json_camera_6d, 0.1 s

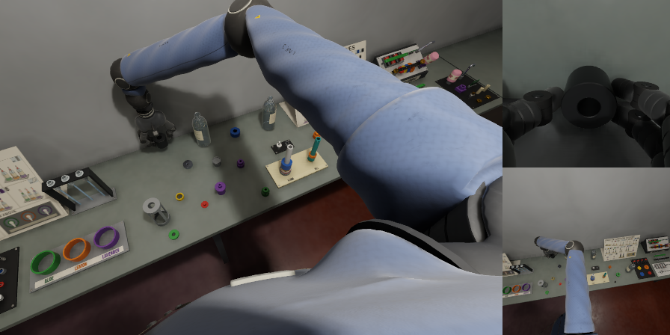R -396 -126 1048, -6 43 90, -92 33 -21, 46, tips 0 -34 177, 15 35 178, -15 34 178. Base. Head -21 57. Camera 891, 0 -54 -84
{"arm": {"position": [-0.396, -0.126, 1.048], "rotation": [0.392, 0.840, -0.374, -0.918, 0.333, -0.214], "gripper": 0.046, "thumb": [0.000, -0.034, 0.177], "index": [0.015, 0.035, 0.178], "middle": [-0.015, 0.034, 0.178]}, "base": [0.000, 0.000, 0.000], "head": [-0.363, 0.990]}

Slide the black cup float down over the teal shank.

{"arm": {"position": [-0.394, -0.127, 1.046], "rotation": [0.392, 0.840, -0.374, -0.918, 0.333, -0.214], "gripper": 0.031, "thumb": [0.000, -0.029, 0.175], "index": [0.015, 0.030, 0.177], "middle": [-0.015, 0.031, 0.177]}, "base": [0.000, 0.000, 0.000], "head": [-0.360, 0.989]}
